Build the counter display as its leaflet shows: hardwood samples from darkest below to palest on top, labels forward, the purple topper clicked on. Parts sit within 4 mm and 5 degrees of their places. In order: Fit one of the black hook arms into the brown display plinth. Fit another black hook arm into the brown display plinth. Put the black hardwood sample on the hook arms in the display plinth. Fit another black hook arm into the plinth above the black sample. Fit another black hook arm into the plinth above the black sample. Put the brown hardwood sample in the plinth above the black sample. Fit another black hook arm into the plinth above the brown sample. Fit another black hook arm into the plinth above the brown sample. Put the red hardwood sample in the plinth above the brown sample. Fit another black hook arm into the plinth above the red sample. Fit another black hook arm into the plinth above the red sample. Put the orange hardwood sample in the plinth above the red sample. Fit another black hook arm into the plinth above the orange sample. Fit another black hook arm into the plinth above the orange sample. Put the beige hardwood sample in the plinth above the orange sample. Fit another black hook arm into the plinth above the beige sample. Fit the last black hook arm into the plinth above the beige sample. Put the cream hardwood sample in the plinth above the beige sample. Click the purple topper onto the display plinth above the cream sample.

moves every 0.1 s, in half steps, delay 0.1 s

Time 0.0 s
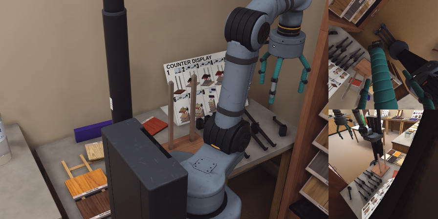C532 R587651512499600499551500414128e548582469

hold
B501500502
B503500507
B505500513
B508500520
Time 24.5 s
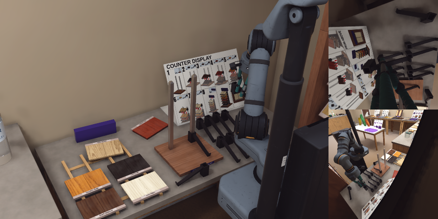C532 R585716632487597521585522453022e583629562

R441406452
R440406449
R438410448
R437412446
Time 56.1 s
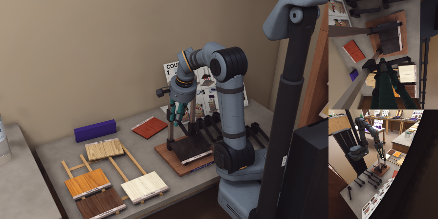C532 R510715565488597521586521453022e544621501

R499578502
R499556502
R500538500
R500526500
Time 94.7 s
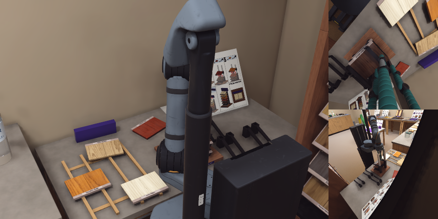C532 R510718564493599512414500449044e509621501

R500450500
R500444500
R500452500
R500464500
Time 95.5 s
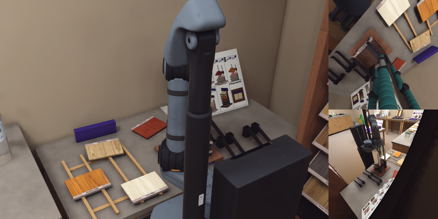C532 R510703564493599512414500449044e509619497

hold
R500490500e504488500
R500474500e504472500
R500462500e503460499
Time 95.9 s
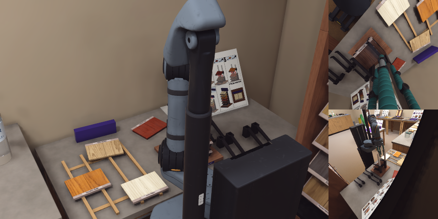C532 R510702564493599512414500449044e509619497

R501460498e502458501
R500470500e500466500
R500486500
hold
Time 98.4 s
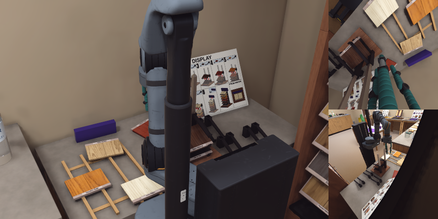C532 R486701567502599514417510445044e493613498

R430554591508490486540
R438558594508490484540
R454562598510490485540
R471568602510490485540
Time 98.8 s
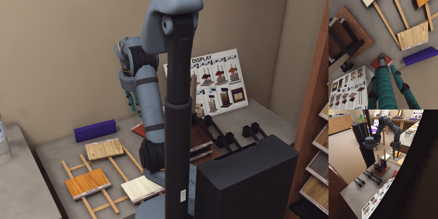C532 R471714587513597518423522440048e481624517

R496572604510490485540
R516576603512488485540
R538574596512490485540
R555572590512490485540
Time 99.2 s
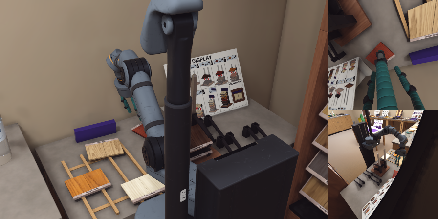C532 R470730608523594526431535436081e474643534

R564570583510490487540
R562562573509492488534
R551546556507494492500
R536530540507494494500
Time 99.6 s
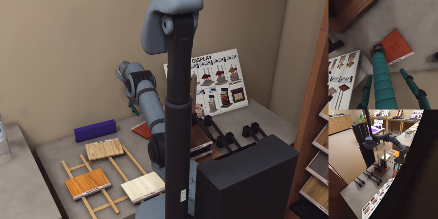C532 R483744625531590532439544434117e478661546

R519514522
hold
hold
hold
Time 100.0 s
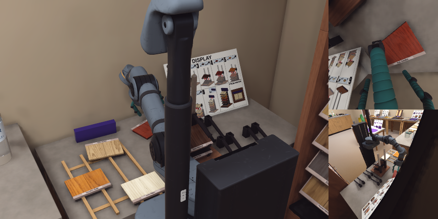C532 R486747629532588535441547434128e480666549

hold
hold
R501516498
R501532498
R503538499
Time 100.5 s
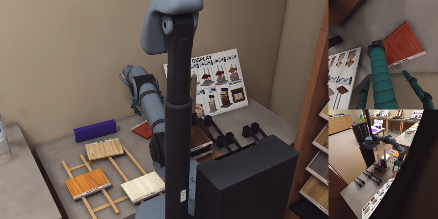C532 R486748628532588535441547434128e480666549

R502532501
R503522499
R500510500
R500506500
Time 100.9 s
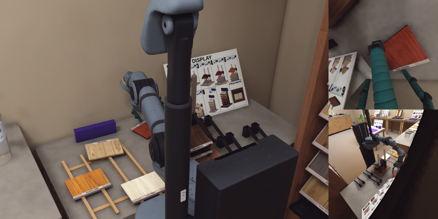C532 R486755628532588535441547434128e480670549

R500504500
hold
R500504500500500500494
hold
R500502500
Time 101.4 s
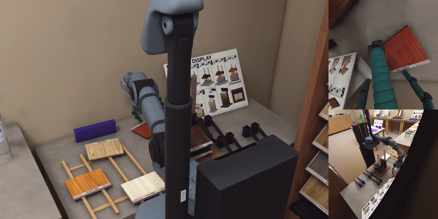C532 R486756628532588535441547434128e480671549

R500502500500500500504
hold
hold
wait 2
R498478499
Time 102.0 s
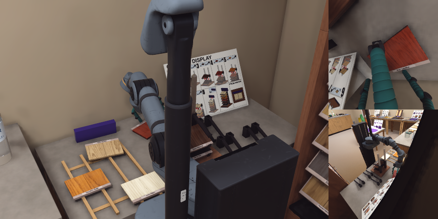C532 R486756628532588535441547434127e480670549

R496454494501496498500
R487440473500480496500
R475440449498466495500
R463440430498454495500
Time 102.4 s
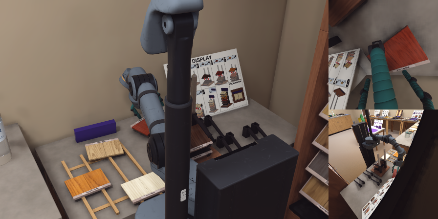C532 R485748626530588537446548431127e479661546

R460442420497448492500
R462446416495446492500
R463448417495446492500
R472448418497446492500
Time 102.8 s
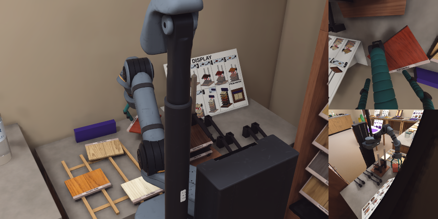C532 R477735610518587547480550416127e477639528

R480448417497444492500
R489450417497444492500
R498454418498446493500
R505458425498450495500
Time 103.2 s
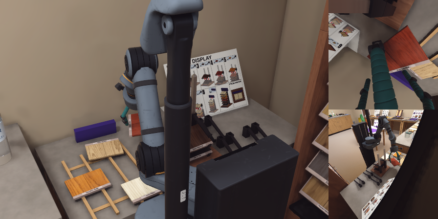C532 R472723591502586551520549415127e482621510

R511464432498452495500
R518470436498454495500
R523470436500456496500
R525470435499458497500
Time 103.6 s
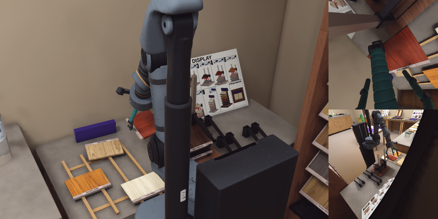C532 R473715578489586550548549427127e497611497

R529470436499456497500
R535472436499456497500
R539472438501454498500
R541476443501452498500
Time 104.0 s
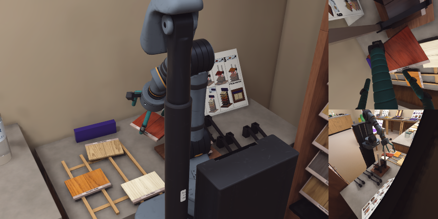C532 R481708562475585546572548450127e522609487

R545480449501450498500
R548484459501448498500
R549490467501448498500
R549496478503448499500
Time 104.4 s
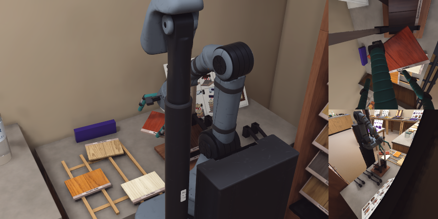C532 R491703552462585537586547481127e545609482

R551504490504450500500
R555510502506450502500
R563520516506448500500
R568528529506444500500
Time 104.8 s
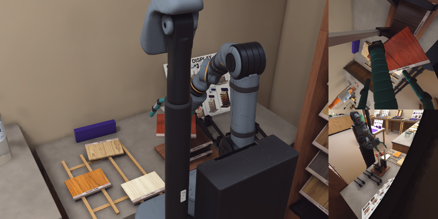C532 R502704549450584523587547517127e553610485

R568536539506446500500
R563536542507454498500
R550530532507466498500
R531518519504478500500
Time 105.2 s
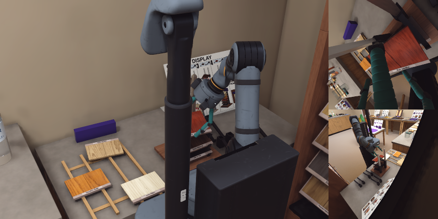C532 R517711557443582505572547551127e558617504

R514508508
hold
hold
R498498499
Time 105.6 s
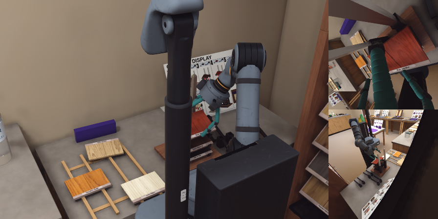C532 R521714560443582500567546559127e560620510

hold
hold
R497502503
R493504508501498498500
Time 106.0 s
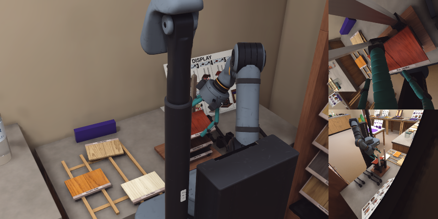C532 R520713560443582501567546559127e560620510

R492512510
R494522510
R498522506500500500500
R499518502
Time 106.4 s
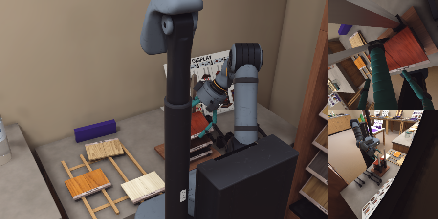C532 R519717562444583500566545559127e559621513

R501512498
R501506498
R500502500
hold
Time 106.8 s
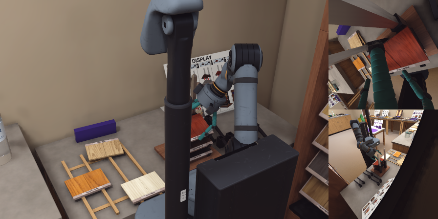C532 R519719562444583500567545559127e559622515

hold
R500500500500500500515
R500498500
hold
R503496499
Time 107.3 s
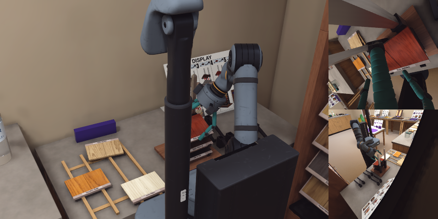C532 R519719562444583500567545559128e559622515

R503494499
R504484495
R504474491
R505468487
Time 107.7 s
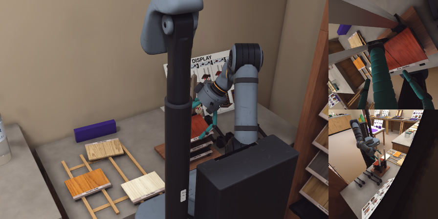C532 R519717562444583500567545559128e559621513

R506472490
R504484495
hold
hold
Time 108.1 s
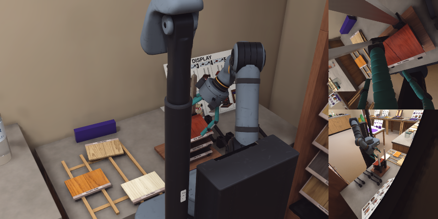C532 R520712559444583500567545559128e560619509

hold
R522496500499506497460e511502487
R547492501498516495460
R574488503498526493460
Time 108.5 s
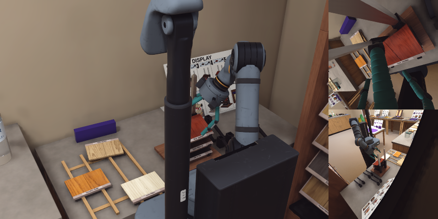C532 R522712560445583501568545558128e561619508

R594484511497532490460
R600478524495536490460
R596476539495538490460
R575484557494536489460
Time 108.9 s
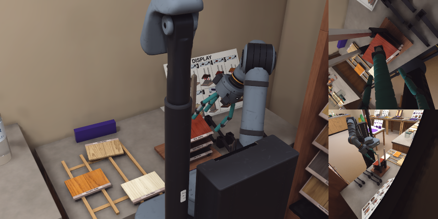C532 R541708563452587511582541540100e566617502

R552498571494536489460
R531526587494538489468
R523552595491542490500
R516570596491542490500
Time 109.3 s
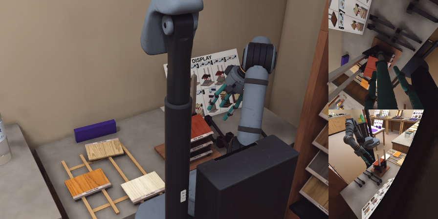C532 R553708577463591518593536513064e567620510

R511580594491542490500
R504584589491540490500
R501586586493540491500
R501582580495538492500
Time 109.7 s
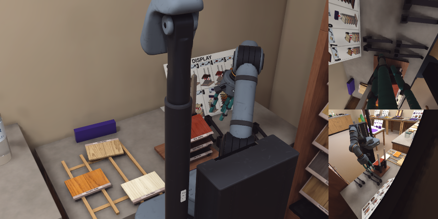C532 R556725597475595519594529481050e564631529

R501572569495532492500
R501554554496524494500
R498538538500516496500
R498520521501508496500
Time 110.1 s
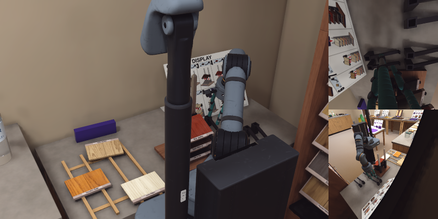C532 R557740612484597518588522457050e559645544

hold
hold
hold
R496524505
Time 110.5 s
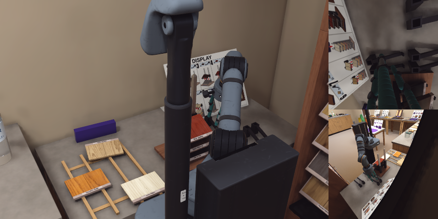C532 R557742614486597519586521454050e558647546

R495546509500502500500
R493554512e501538513
R494546510
R498528506503500499500
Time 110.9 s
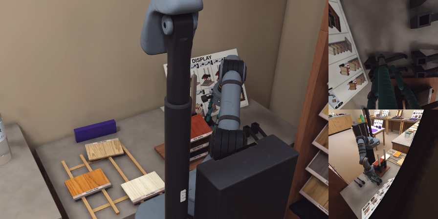C532 R555750616487597519586521453050e557653549

R497512503503500499464
R497504501
R500504500
hold
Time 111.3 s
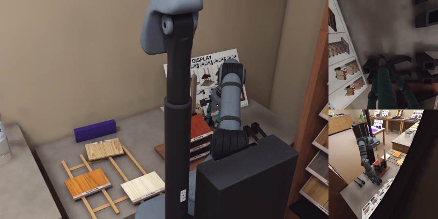C532 R555754616487597520586521454046e557655550

hold
hold
hold
hold
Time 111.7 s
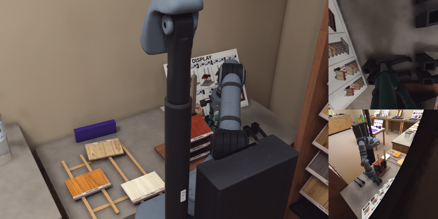C532 R555755616487597520586521454023e557655550

hold
R500476500
R500450500
R500426496500500500490
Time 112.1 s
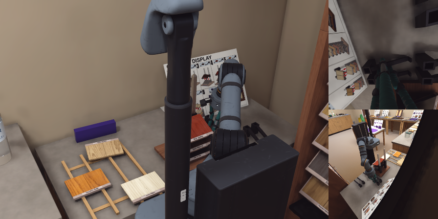C532 R555754616487597520586521454022e557654549

R501412492
R501396485
R502388477
R503386471
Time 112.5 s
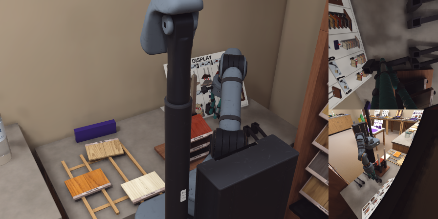C532 R555734615487597521586521454022e556643544

R501386468
R500384468
R498382465
R491386462
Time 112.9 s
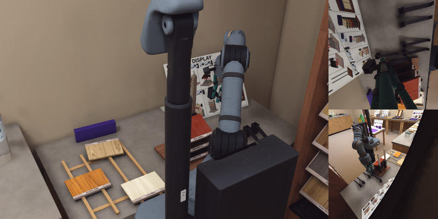C532 R556709609487597521586521454022e555631535

R484388459
R472392455
R463396451
R449404448
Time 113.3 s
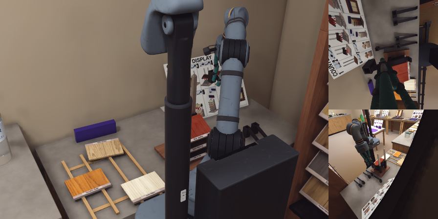C532 R553684600487597521586522454022e552623527

R438416444497498501500
R434432438e474474458
R438448438
R454472446
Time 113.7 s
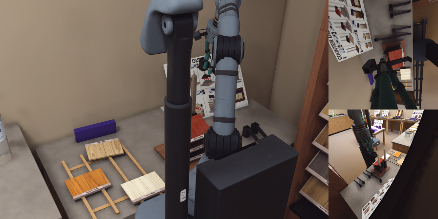C532 R541665588487597521586521454022e546617518

R468492460
R480502479
R494502493
hold
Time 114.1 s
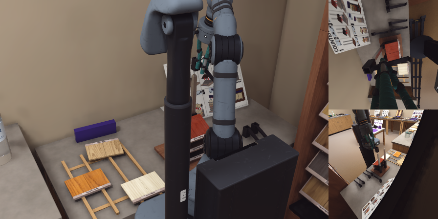C532 R534662579487597521586521454022e543613509

hold
R497512503500502500500
R496526505
R496532505503500499500
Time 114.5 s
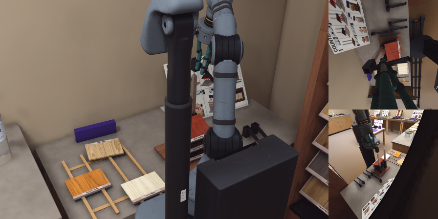C532 R534663579487597520586521453022e543613509

R499530502
R501528498
R500532500
R500548500
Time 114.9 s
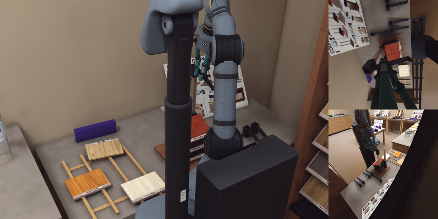C532 R533669580487597521586521453022e543612507

R500566500
R500586500
R500602500
R500606500
